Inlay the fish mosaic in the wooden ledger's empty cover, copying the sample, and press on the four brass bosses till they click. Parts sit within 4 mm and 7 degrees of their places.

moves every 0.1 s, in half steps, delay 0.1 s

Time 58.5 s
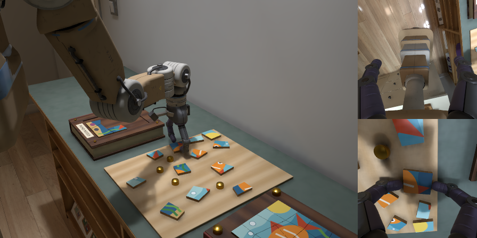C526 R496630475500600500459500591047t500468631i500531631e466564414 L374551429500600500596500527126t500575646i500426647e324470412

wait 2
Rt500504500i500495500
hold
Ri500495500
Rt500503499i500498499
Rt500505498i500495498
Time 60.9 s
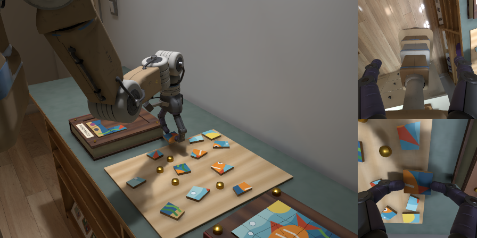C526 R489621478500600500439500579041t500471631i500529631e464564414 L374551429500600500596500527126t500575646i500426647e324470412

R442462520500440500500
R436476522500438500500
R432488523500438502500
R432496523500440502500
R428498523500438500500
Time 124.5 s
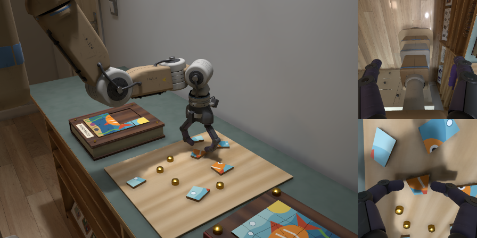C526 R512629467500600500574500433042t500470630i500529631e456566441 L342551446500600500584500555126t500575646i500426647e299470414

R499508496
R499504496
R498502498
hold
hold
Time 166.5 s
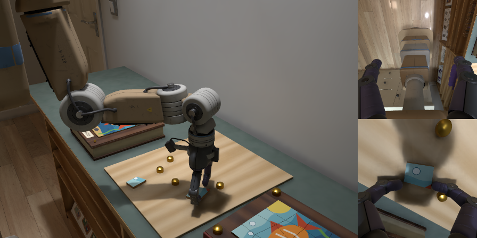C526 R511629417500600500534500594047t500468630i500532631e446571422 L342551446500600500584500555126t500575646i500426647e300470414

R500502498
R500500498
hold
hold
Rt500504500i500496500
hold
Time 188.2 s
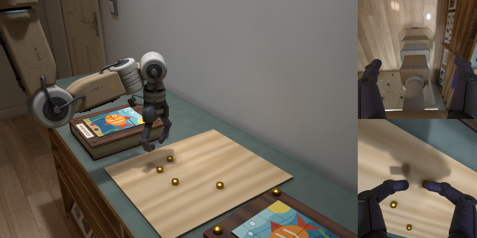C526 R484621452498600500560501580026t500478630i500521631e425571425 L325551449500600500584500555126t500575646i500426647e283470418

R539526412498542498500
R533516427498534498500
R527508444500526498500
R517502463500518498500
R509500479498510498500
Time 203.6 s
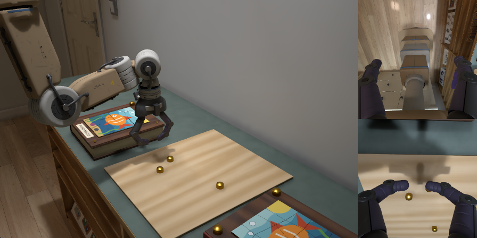C526 R480621458500600500584500554026t500478630i500521631e426571423 L325551449500600500584500555126t500575646i500426647e283470418

R518522437
R512510456
R508504471
R504500485
R501498494
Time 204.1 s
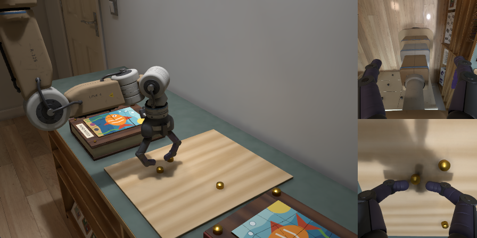C526 R484625446500600500584500554026t500478630i500521631e423571423 L325551449500600500584500555126t500575646i500426647e283470418

R499498496
hold
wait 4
R500498500
hold
R498498498
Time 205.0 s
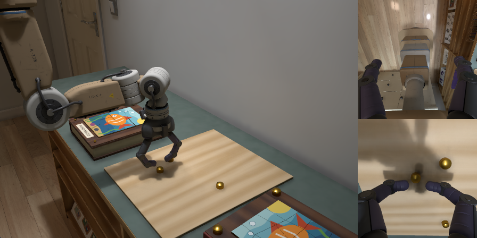C526 R484626446500600499584500554026t500478630i500521631e424571423 L325551449500600500584500555126t500575646i500426647e283470418

hold
hold
R498514496
R497530492500502502500
R497524494
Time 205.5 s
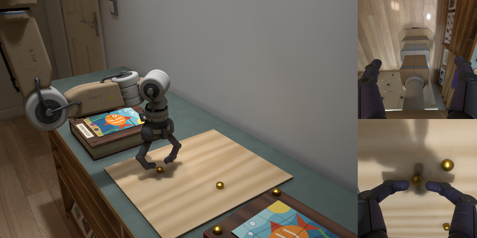C526 R484628445500600500584500554026t500478630i500521631e423571424 L325551449500600500584500555126t500575646i500426647e283470418

R498514498
R499506496
R499502496
hold
R500498498
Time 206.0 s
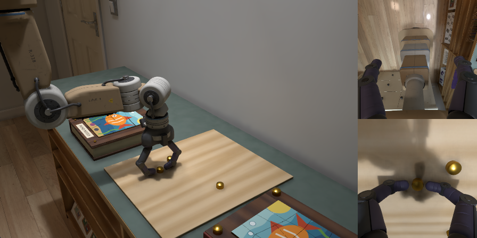C526 R483632445499600499585501553026t500478630i500521631e422572427 L325551449500600500584500555126t500575646i500426647e283470418

Rt500504500i500495500
hold
Rt500504500i500495500
Rt500503500i500496500
Rt500500501i500499500
Rt500500499i500497498
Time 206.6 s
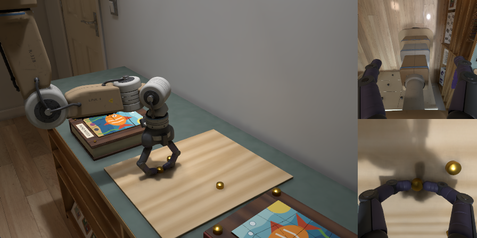C526 R483632445500600499585501553017t500482631i500516631e422572427 L325551449500600500584500555126t500575646i500426647e283470418

Rt500502498i500494497
Rt500503497
Rt500504498i500493498
hold
hold
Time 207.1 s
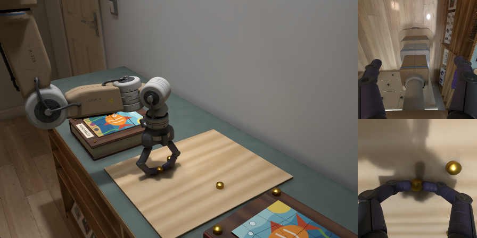C526 R483632445499600499585501553015t500482629i500514630e422572427 L325551449500600500584500555126t500575646i500426647e283470418

R500494498t500504498
R500492498i500494497
R500486498
R500480498
R499478496
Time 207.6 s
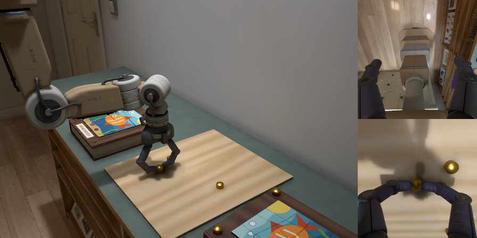C526 R483629445500600499585501553015t500483629i500514630e422572425 L325551449500600500584500555126t500575646i500426647e283470418

R498478496502500500500
R498482496
R500486498
hold
hold
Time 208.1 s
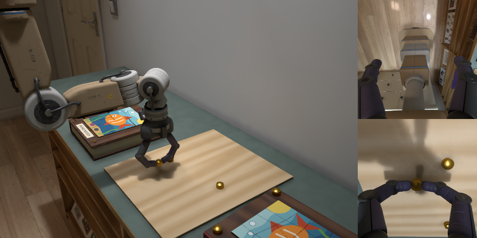C526 R483626445500600500585500553015t500483629i500514630e423571423 L325551449500600500584500555126t500575646i500426647e283470418

hold
R499496510500498500500
R497494525
R495488543500496500500
R496480559500494500500
R495470571500492500500
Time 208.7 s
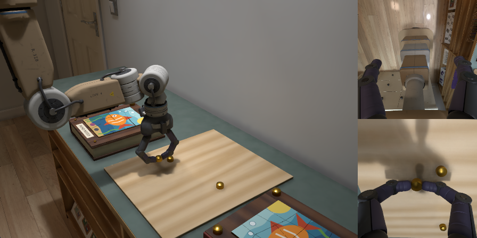C526 R483624453500600500583500555015t500483629i500514630e426571424 L325551449500600500584500555126t500575646i500426647e283470418

R492462580502492500500
R492462582502492500500
R493466584502492500500
R493478588502490502500
R491486590502490502500
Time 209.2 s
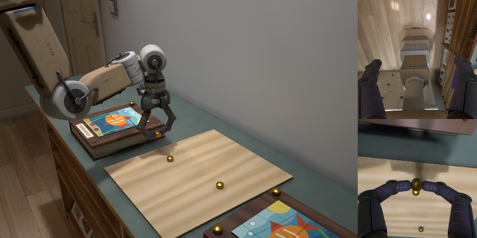C526 R481617473501600499579500561015t500483629i500514630e434569430 L325551449500600500584500555126t500575646i500426647e283470418

R492492580502492500500
R493494571502494500500
R495496555502496500500
R497496537502496500500
R497496521
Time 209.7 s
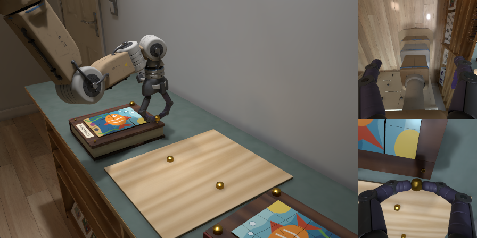C526 R479616496500600499575501567015t500483629i500514630e438566447 L325551450500600500584500555126t500575646i500426647e283470418

R497496510502498500500
hold
R500496498
R500496498
hold
R500498498
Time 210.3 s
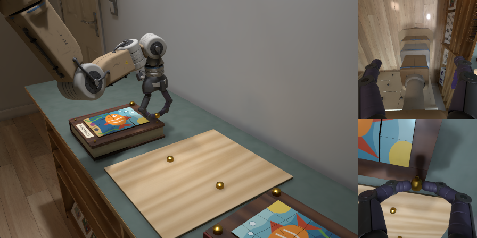C526 R479615498500600500574500568015t500483629i500514630e438565448 L325551449500600500584500555126t500575646i500426647e283470418

R499506496
R498514496
R498514498
R500508498
R499504496
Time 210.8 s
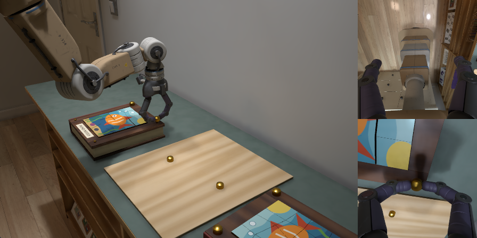C526 R479619498500600500574500567015t500483629i500514630e436566449 L325551449500600500584500555126t500575646i500426647e283470418

R500502498
R500500498
R500500498
R498500496
R498500496
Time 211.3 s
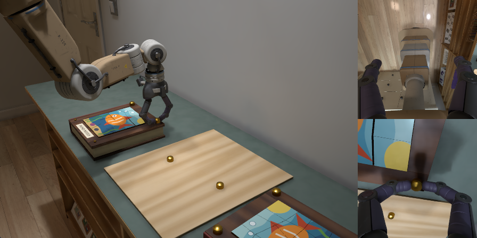C526 R479620498500600500574500568015t500483629i500514630e436566449 L325551449500600500584500555126t500575646i500426647e283470418

hold
R500498498
hold
hold
Rt500503499i500495497
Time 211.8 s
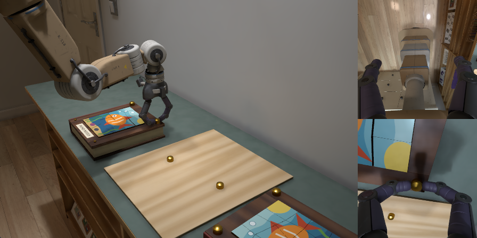C526 R479621498500600500574500568015t500483629i500514630e436566449 L325551449500600500584500555126t500575646i500426647e283470418

Rt500501500i500498499
Rt500499500i500501500
Rt500497499i500503500
Rt500496500i500504500
Rt500497500
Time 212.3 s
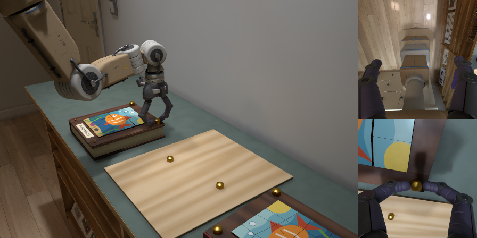C526 R479621499500600500574500568019t500480629i500516630e436566449 L325551449500600500584500555126t500575646i500426647e283470418

Rt500500501i500503500
hold
R499496496
R499490496
R499482496
R498476496
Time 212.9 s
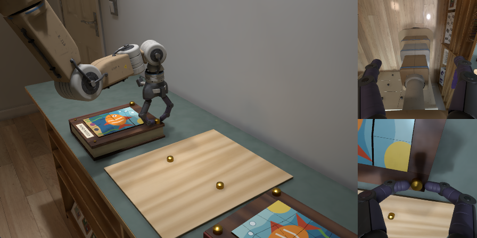C526 R479620498500600500574500567023t500479630i500520630e436566449 L325551449500600500584500555126t500575646i500426647e283470418

R498474496
R499482496
hold
hold
Rt500506500i500495500
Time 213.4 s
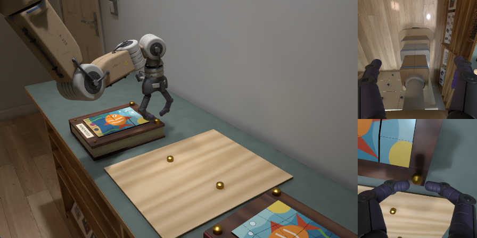C526 R479616498500600500574500567024t500479630i500520630e437566448 L325551449500600500584500555126t500575646i500426647e283470418

hold
Rt500505500i500495500
Rt500503500i500495500
Rt500502500i500495500
Rt500503500i500495500
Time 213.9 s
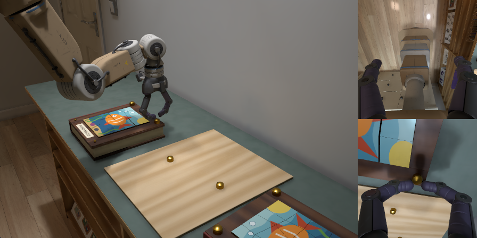C526 R479616498500600500574500567009t500486630i500512630e437566448 L325551449500600500584500555126t500575646i500426647e283470418

Rt500503500i500495500
Rt500504500i500495500
Rt500504500i500495500
Rt500504500i500496500
Rt500504500
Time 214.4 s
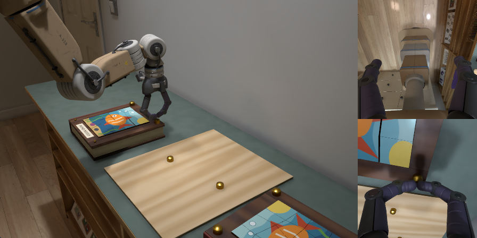C526 R479616498500600500574500568000t500491630i500506631e437566448 L325551449500600500584500555126t500575646i500426647e283470418

R500502498t500501498i500497498
R500506498t500502498i500496498
R499506496
R499506496i500496498
R499508496t500507496i500488493
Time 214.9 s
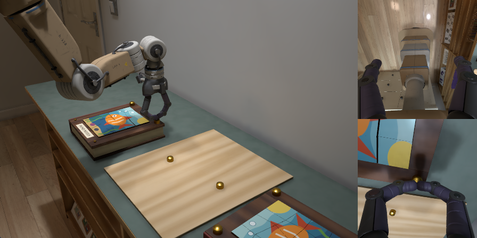C526 R479617498500600500574500567000t500492629i500505630e437566448 L325551449500600500584500555126t500575646i500426647e283470418

R499510496t500512492i500481487
R498512496t500514491i500478484
R498514496
Ri500479486
R498510496
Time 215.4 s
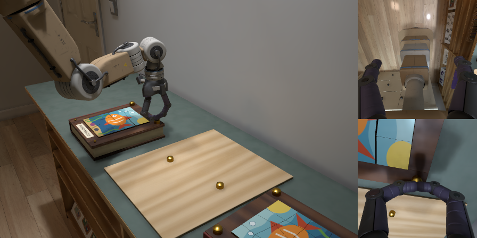C526 R479618498500600500574500567000t500494627i500504628e436566449 L325551449500600500584500555126t500575646i500426647e284470418

R498502496
R498494496
R498484496
R498478496
R499482496
hold
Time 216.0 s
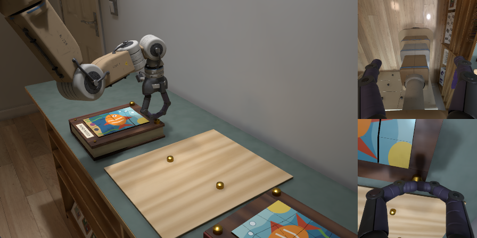C526 R479616498500600500574500568000t500494629i500504629e437566448 L326551450500600500584500555126t500575646i500426647e283470418

hold
hold
R502496486
R506496469t500506495i500488491
R512496452t500493499i500505498
